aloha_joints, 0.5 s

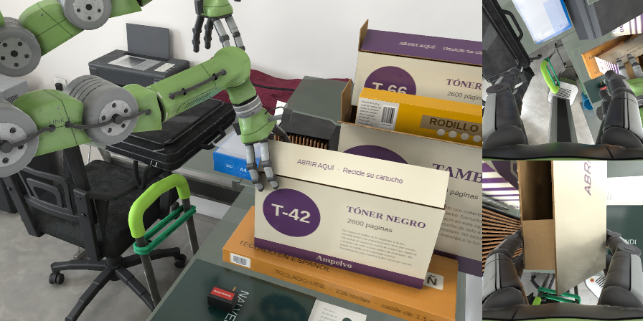R joints -25 28 43 24 130 98 -50, 673 -17 1000, 34 -22 -91, -67 -74 -7, 114, tips 18 -67 148, 18 63 147, -18 64 147, -18 -65 147. L joints 8 33 69 14 124 146 -139, 636 263 1192, 7 -4 -100, 29 -96 5, 126, tips 18 74 147, 18 -74 147, -18 -74 147, -18 74 147. Torso joints 829. Camera 274 -805 1562, 31 79 -52, 93 -37 0
[0.136, 0.575, 1.205, 0.241, 2.161, 2.556, -2.425, 1.00, 0.018, 0.074, 0.147, 0.018, -0.074, 0.147, -0.018, -0.074, 0.147, -0.018, 0.074, 0.147, -0.438, 0.480, 0.747, 0.421, 2.261, 1.705, -0.881, 0.90, 0.018, -0.067, 0.148, 0.018, 0.063, 0.147, -0.018, 0.064, 0.147, -0.018, -0.065, 0.147, 0.829]

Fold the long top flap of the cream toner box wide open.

[0.136, 0.575, 1.205, 0.241, 2.161, 2.556, -2.424, 1.00, 0.018, 0.074, 0.147, 0.018, -0.074, 0.147, -0.018, -0.074, 0.147, -0.018, 0.074, 0.147, -0.437, 0.480, 0.749, 0.420, 2.261, 1.708, -0.882, 1.00, 0.018, -0.072, 0.147, 0.018, 0.070, 0.147, -0.018, 0.071, 0.147, -0.018, -0.072, 0.147, 0.829]
